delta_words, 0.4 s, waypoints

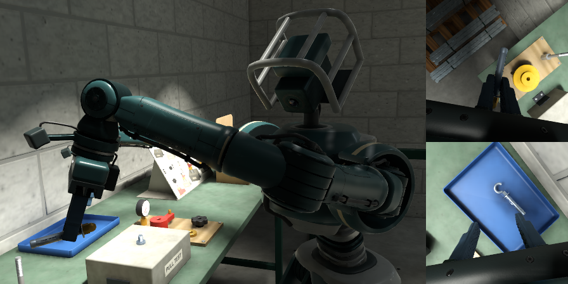R -422 379 1201, -31 95 -9, -66 -14 73, 61. L -229 236 586, -33 94 -10, -32 -2 95, 11. Base. Camera 509, -1 18 98, 100 4 0

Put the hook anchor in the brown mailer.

R left 59 down 14 away 11 tipaway 5 ccw 28 L right 0 close 11 B500500500
